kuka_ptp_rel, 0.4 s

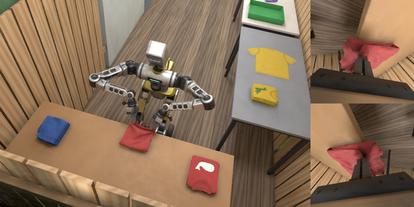R joints 91 43 -97 135 -128 69 18, 392 -56 836, 50 32 -81, -87 21 -45, 4. L joints 117 44 -126 136 -125 47 22, 397 86 835, 48 -34 -81, 88 16 45, 4. Torso joints 277. Base. Camera 1342 314 2322, -61 -14 -78, -32 95 7

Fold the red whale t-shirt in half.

R: PTP_REL {A1 -0.31, A2 -0.58, A3 -0.45, A4 0.20, A5 -1.37, A6 0.65, A7 0.97}
R: GRIP(1.2)
L: PTP_REL {A1 -1.07, A2 0.17, A3 0.16, A4 0.63, A5 -2.65, A6 0.84, A7 1.72}
L: GRIP(2.5)
